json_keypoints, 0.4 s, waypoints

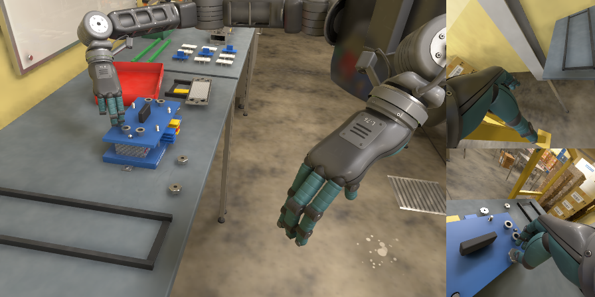R 600 -353 96, 0 1 -100, 18 98 1, 11, tips 17 41 120, 24 67 125, 6 68 125, -10 40 65. L 497 235 230, 0 0 -100, -100 0 0, 96, tips 15 12 123, 21 -106 124, 4 -106 125, -12 -107 122. Base. Camera 792 433 533, -46 -69 -56, -85 53 5
{"right": {"points": [599.6, -354.3, 216.1, 597.3, -368.7, 96.0, 602.8, -337.9, 96.3], "thumb": [16.7, 41.2, 120.1], "index": [23.7, 67.3, 125.3], "middle": [6.2, 67.9, 125.0], "ring": [-9.8, 40.5, 64.8]}, "left": {"points": [497.2, 235.1, 349.6, 439.3, 235.1, 229.5, 555.3, 235.0, 229.6], "thumb": [15.1, 12.0, 123.1], "index": [21.1, -105.7, 124.2], "middle": [4.0, -106.2, 125.3], "ring": [-12.5, -106.9, 121.5]}, "base": [0.0, 0.0, 0.000]}

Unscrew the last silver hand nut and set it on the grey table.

{"right": {"points": [596.1, -357.1, 207.1, 568.8, -377.3, 87.1, 622.3, -335.2, 87.1], "thumb": [14.2, 7.1, 124.2], "index": [23.9, 71.8, 125.2], "middle": [6.2, 70.9, 125.1], "ring": [-9.8, 40.6, 66.0]}, "left": {"points": [496.2, 234.9, 349.1, 438.2, 234.8, 229.1, 554.2, 234.8, 229.0]}}
